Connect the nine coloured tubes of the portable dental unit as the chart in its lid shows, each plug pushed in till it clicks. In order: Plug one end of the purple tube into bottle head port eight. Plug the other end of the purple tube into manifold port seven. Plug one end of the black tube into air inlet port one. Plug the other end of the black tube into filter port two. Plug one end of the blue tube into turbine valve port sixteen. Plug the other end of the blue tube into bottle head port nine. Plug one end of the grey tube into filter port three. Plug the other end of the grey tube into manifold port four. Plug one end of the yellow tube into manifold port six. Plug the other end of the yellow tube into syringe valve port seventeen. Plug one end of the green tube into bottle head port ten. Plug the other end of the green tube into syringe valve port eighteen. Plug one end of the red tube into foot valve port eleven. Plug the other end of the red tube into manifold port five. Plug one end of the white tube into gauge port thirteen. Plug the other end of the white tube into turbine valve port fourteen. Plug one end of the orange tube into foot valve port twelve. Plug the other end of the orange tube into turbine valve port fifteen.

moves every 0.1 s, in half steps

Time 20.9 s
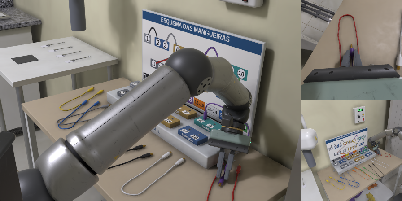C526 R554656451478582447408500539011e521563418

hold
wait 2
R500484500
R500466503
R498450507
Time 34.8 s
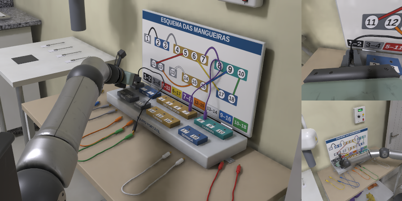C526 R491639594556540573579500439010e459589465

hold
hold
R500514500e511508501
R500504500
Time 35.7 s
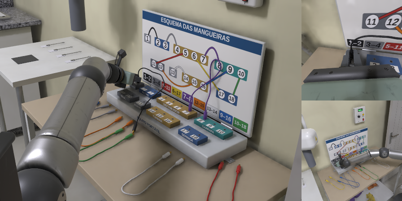C526 R490639594556541572579500439021e460590465

R500500500
hold
R498492494500500500504
R491482485
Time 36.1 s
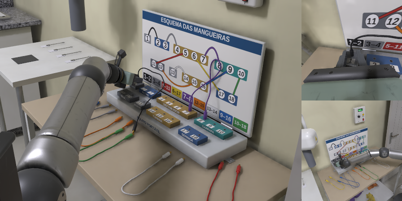C526 R490639594556541572579500439028e460588465

R485468474498502501500
R478462464500502503500
R477456454501514517500
R481452442500534540500
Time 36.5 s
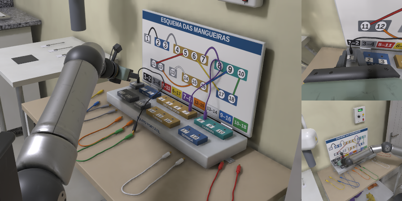C526 R486631586557544570576505435028e460573460

R486454435503550556500
R489460430506562561500
R492470428505570559500
R497474424504576555500e511492494
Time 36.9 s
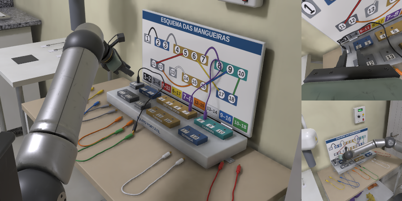C526 R483622571558567546532533411028e462564456

R502480420502580549500
R505484421502582542500
R506488420502586536500
R508492418499590528500
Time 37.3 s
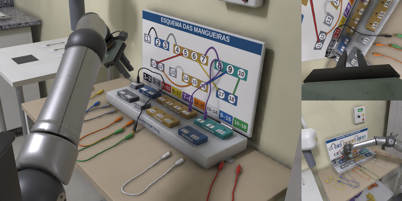C526 R484618553552584514464536414028e463563455

R508496418497592522500
R503500419494592515500
R508504418492586509500
R507512424491574505500
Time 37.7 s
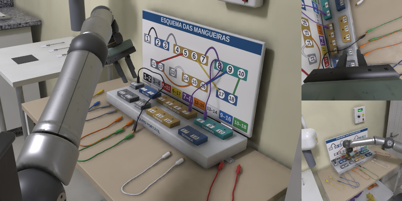C526 R486617535539590479414527456028e465566457

R510518437491552502500
R507526457494528499500e530486487
R506524475497510500500
R504512489
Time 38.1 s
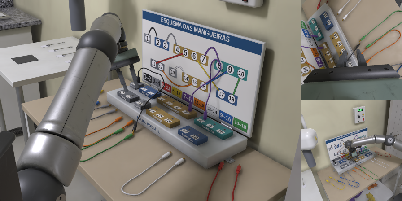C526 R488622525532589467406526478028e470564454

hold
hold
hold
R502512499504504502495
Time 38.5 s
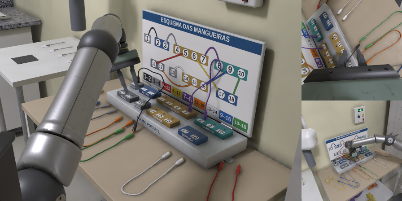C526 R487622525532589467406525478028e471563454

R504526495508508504500
R504536489515516506500
R503546490525524509500
R504560489532534516500
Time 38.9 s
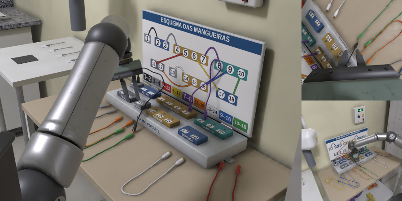C526 R488630523524594474403523492023e476558449

R505568491536540520500
R505570491535544523500
R504568492531542524500
R502560496519528518500
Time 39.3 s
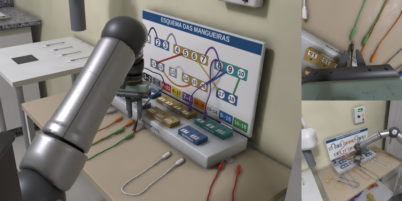C526 R490647521502600496405503530023e487552441

R500550497509512508500
R499538498504504502500
R502526499501502502477
R502514499
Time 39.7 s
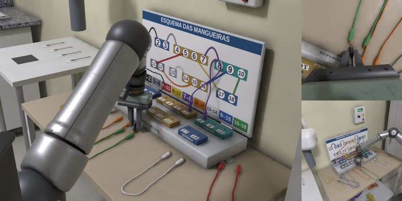C526 R489655521499600499406500534011e490554441

hold
hold
hold
hold
R501486502
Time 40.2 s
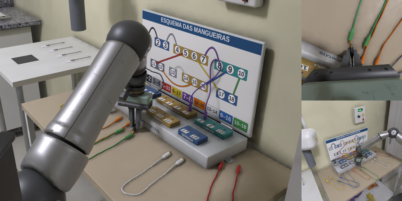C526 R490655521499600499406499534010e490554441

R501470502e503490490
R501454504
R502444509502500499500
R501432517506502495500
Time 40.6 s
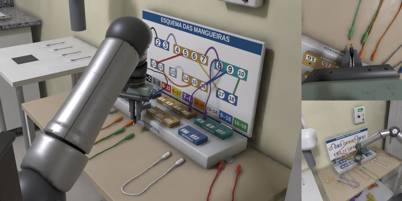C526 R490645522500600499406500534010e489551439

R502424526513504490500
R507422545522508483500
R509422564533514477500
R505432582539516475500
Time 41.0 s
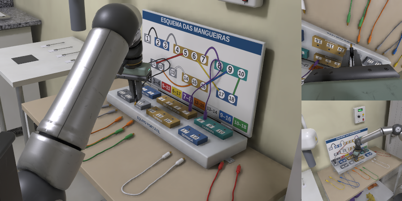C526 R491628531512598516409505540010e482544436

R505444595540516474500e455496514
R505460605543514474500e456512529
R508474610543514474500e454524538
R517486611545514476500
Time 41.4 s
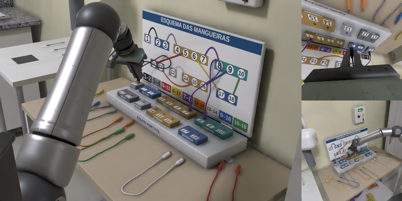C526 R492619551530587539414507551010e472546442

R526498606544512479500
R530510595541510481500
R529524581535508483500
R522540559526504488500
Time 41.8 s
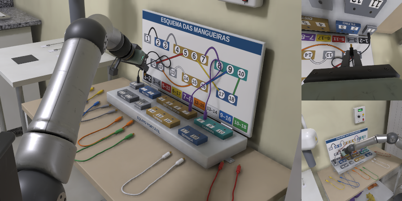C526 R499620575548564560421502561010e464558452

R515548536515502493500
R510548520
R506542508502500499500
R501524502
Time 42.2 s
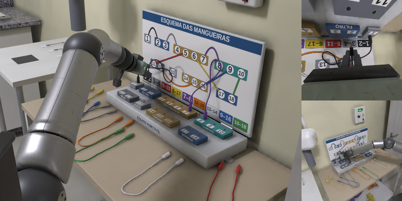C526 R501630580550558564421500562010e461566457

R500508500
hold
hold
R499510498505500496500
